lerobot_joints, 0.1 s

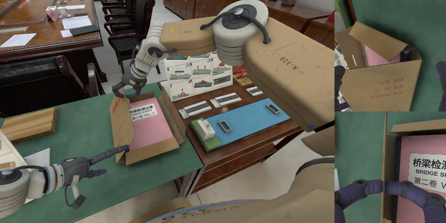R joints 102 5 -120 58 -35 25 -105, 572 -36 144, 24 47 -85, -4 -87 -49, 0, tips 0 -15 130, 0 -2 128. L joints 73 48 -97 130 -28 -23 64, 334 63 106, 26 -71 -65, 2 68 -73, 126, tips 0 74 146, 0 -74 147. Torso joints 495. Base. Head -23 49. Camera 95 -29 561, 61 -26 -75, -39 -92 0
{"right_j1.pos": 102.0, "right_j2.pos": 5.5, "right_j3.pos": -120.4, "right_j4.pos": 57.7, "right_j5.pos": -34.9, "right_j6.pos": 25.3, "right_j7.pos": -105.3, "right_grip.pos": 0, "right_thumb_x.pos": 0.0, "right_thumb_y.pos": -15.3, "right_thumb_z.pos": 130.0, "right_index_x.pos": 0.0, "right_index_y.pos": -1.9, "right_index_z.pos": 128.3, "left_j1.pos": 72.5, "left_j2.pos": 48.3, "left_j3.pos": -96.5, "left_j4.pos": 129.8, "left_j5.pos": -28.3, "left_j6.pos": -22.7, "left_j7.pos": 63.8, "left_grip.pos": 100, "left_thumb_x.pos": 0.0, "left_thumb_y.pos": 74.4, "left_thumb_z.pos": 146.0, "left_index_x.pos": 0.0, "left_index_y.pos": -74.1, "left_index_z.pos": 146.6, "t1.pos": 494.7, "forward.pos": 0.0, "left.pos": 0.0, "turn_left.pos": 0.0, "pan.pos": -23.0, "tilt.pos": 48.6}

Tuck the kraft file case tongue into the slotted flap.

{"right_j1.pos": 101.7, "right_j2.pos": 7.1, "right_j3.pos": -120.0, "right_j4.pos": 59.1, "right_j5.pos": -34.0, "right_j6.pos": 24.6, "right_j7.pos": -105.7, "right_grip.pos": 0, "right_thumb_x.pos": 0.0, "right_thumb_y.pos": -8.2, "right_thumb_z.pos": 126.8, "right_index_x.pos": 0.0, "right_index_y.pos": -13.8, "right_index_z.pos": 118.4, "left_j1.pos": 66.6, "left_j2.pos": 46.5, "left_j3.pos": -94.5, "left_j4.pos": 119.5, "left_j5.pos": -19.1, "left_j6.pos": -18.2, "left_j7.pos": 55.0, "left_grip.pos": 100, "left_thumb_x.pos": 0.0, "left_thumb_y.pos": 74.4, "left_thumb_z.pos": 145.8, "left_index_x.pos": 0.0, "left_index_y.pos": -74.5, "left_index_z.pos": 146.2, "t1.pos": 494.7, "forward.pos": 0.0, "left.pos": 0.0, "turn_left.pos": 0.0, "pan.pos": -22.9, "tilt.pos": 48.6}
